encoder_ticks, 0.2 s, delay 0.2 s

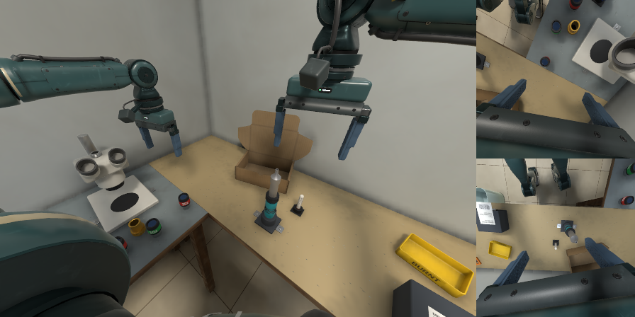R joints 125 8 -95 78 -56 97 -109, 417 24 342, 0 0 -100, 0 100 0, 110. L joints -21 115 24 98 114 -88 18, 409 432 242, 0 0 -100, 0 100 0, 110. Torso joints 311. Base. Head 24 34. Camera 112 38 497, 75 34 -56, 41 -91 0
3471,2138,969,2939,1411,3154,809,110,1814,3361,2327,3166,3343,1043,2251,110,311,0,0,2048,2325,2436

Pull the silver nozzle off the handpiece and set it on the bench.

3471,2139,969,2940,1411,3153,809,110,1812,3363,2327,3166,3343,1043,2251,110,311,14,11,2078,2325,2436
